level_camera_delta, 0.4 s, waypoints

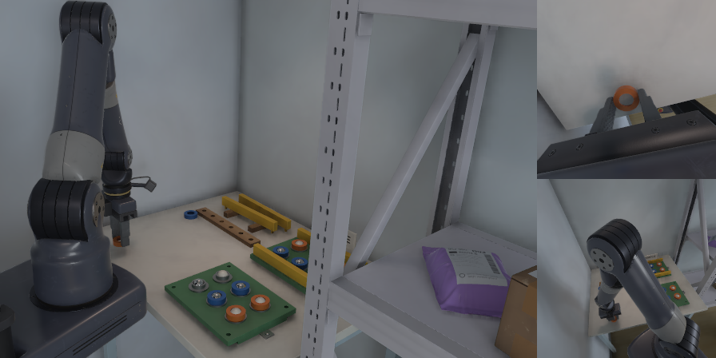R -353 641 1195, 1 100 0, 65 0 -76, 40. Base. Camera 1481, 2 36 93, 100 -5 0

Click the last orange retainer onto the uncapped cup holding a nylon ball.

R571464463500500500490 B500500500
